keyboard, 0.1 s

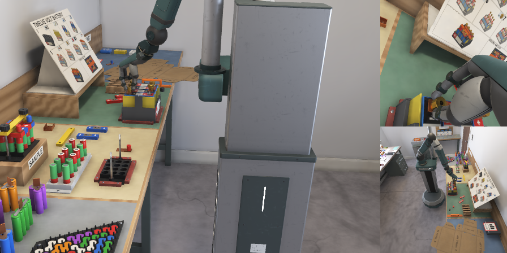R -211 479 1568, 0 100 0, -85 0 52, 2, tips 9 33 125, 24 55 126, 6 45 70. Base. Camera 1431, 1 37 93, 100 -4 0

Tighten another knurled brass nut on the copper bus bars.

> x2 thumb 1 1 -1 index -1 0 -1 B 0 0 0.1
